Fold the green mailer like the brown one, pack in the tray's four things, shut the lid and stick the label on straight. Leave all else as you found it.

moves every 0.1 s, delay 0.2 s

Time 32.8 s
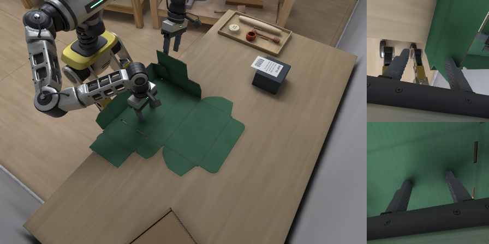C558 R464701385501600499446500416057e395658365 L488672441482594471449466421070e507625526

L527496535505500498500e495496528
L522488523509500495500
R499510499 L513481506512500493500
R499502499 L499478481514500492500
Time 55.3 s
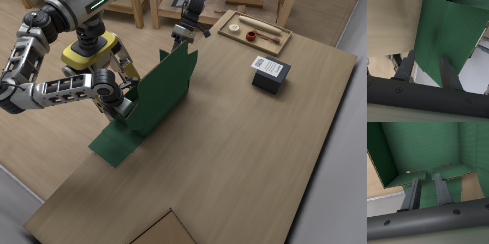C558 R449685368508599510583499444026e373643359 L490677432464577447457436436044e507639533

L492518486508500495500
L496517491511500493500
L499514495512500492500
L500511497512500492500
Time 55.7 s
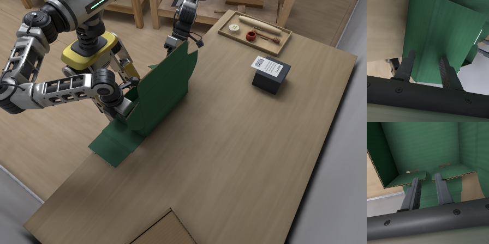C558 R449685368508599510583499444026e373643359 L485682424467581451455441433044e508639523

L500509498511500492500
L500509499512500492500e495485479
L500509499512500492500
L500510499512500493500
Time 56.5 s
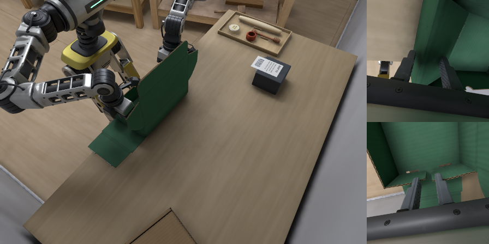C558 R449685368508599510583499444026e373642359 L484689422487597481446476419044e504629503

L503515503510500494500
L504514505508500495500
L503509504505500497500
hold
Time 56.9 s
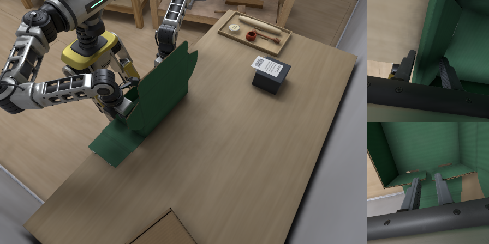C558 R449685368508599510583499444026e373642359 L484695422497600496444495417044e500628494

hold
hold
L502500501500500500460
L502499502500500500460
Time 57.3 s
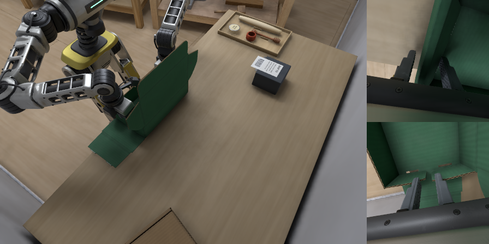C558 R449685368508599510583499444026e373642359 L484697424500600500444500417044e499629493

L503498502501499499460
L503499503501499499500
L503499503
L503499502
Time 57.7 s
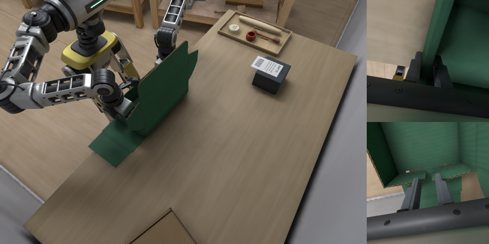C558 R449685368508599510583499444026e373642359 L485696424500600499444499417019e500628494

L501498499
hold
hold
L501503499500499501507
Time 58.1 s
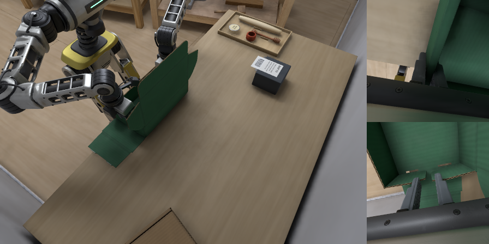C558 R449685368508599510583499444026e373642359 L485696425501600500444500417009e500628495

L501507499
L501510499
L501512499
hold
hold
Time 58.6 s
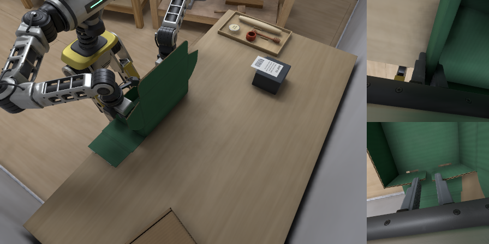C558 R449685368508599510583499444026e373642359 L486696425500600500444500417010e500628495

hold
R499498500500500502518 L501509500501499500490
R497486499501501502500
R491476495502508501500
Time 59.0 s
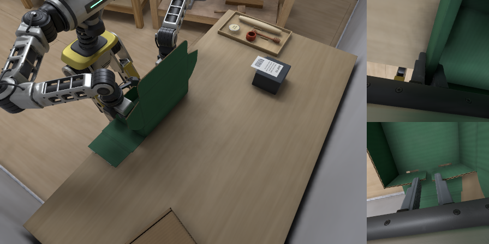C558 R449685368508599510583499444026e373642359 L486697425500600500444500417010e500629495

R483472490503517501500
R477482487504524502500
R474493486505527503500
R473500486506528503500
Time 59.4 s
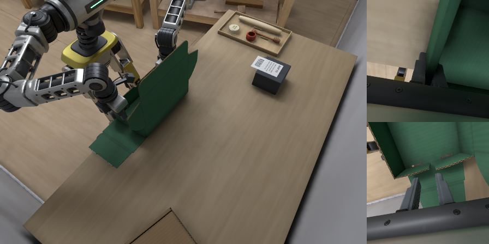C558 R444677366508599511575502434028e370640359 L486697425501600500444500417009e500629495

R473502485506527502500
R474504484506527502500
R474507483507527503500
R475511482508527503500
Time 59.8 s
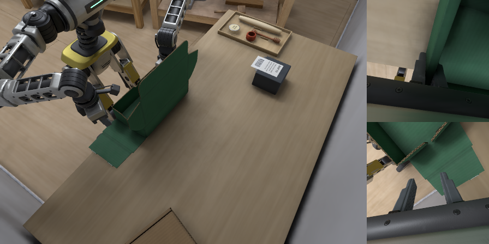C558 R434675361509598515548509413044e358639360 L486697425501600500444500417009e500629495

R476514481509526503500
R477519480511526503500
R479522478512526502500
R479525477512525502500
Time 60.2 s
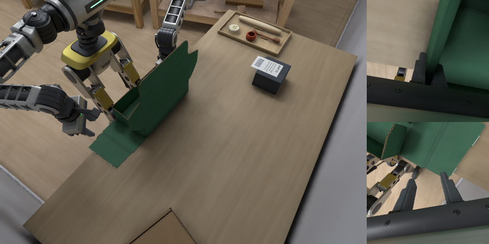C558 R423678354513597521509520402044e347639363 L486697425501600500444500417009e500629495

R479526477512524503500
R480528478512524502500
R483530481511522502500
R490533488507515501500
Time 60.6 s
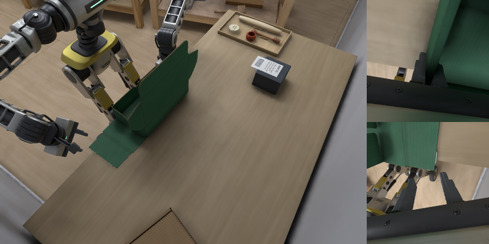C558 R412689343521592533468538413044e342639365 L486697425501600500444500417009e500629495

R497535496503507501500
R501532500
R502526502
R502515501500500500500
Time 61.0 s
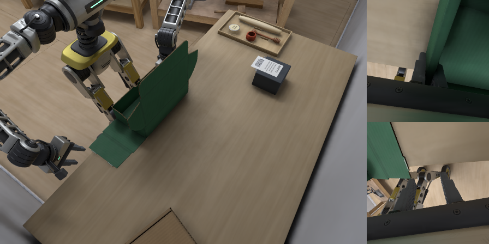C558 R407702338527588538449547428044e341641366 L486697425501600500444500417009e500629495

R501506500
hold
hold
hold
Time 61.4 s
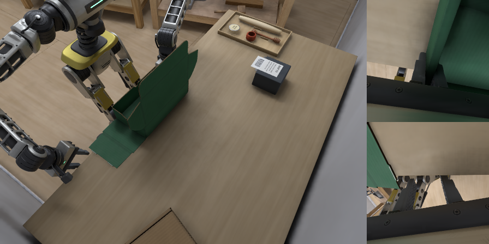C558 R408709339527588538449547428044e342642365 L486697425501600500444500417009e500629495

hold
R501499500
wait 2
R501500500
hold
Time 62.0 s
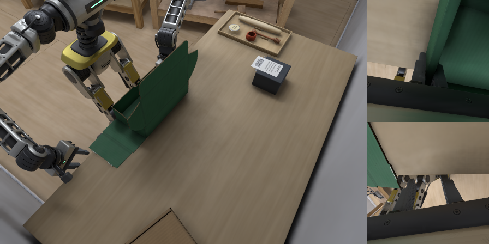C558 R408709339527588538449547428044e342642365 L486697425501600500444500417009e500629495

hold
R504501505
R508499509
R508495510501500500500
R506489507
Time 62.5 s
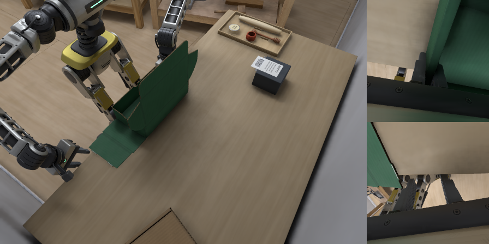C558 R409709340527588538449547428044e342642365 L486697425501600500444500417009e500629495

R505483506501500499500
R507477507502500499500
R510471509503499499500
R513469510503499498500
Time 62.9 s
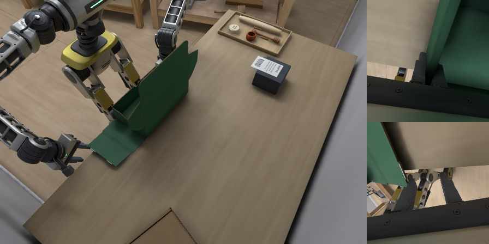C558 R410703343528588539449548429043e341641366 L486697425501600500444501417009e500629495

R520467511503499498500 L500508500500499501500
R527466513504500498500
R533469518504500497500
R535474524505500496500 L499508500
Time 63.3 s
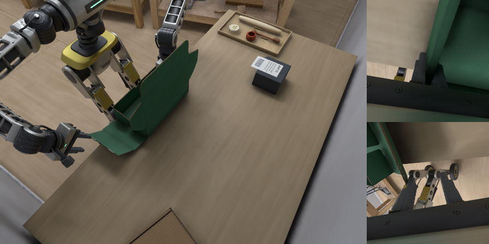C558 R416690347530586542450552430044e341640366 L486697425501600500445500417009e500629495

R533480530506500496500e510498495
R530485534506500496500
R527490534505500496500
R524495531504500497500
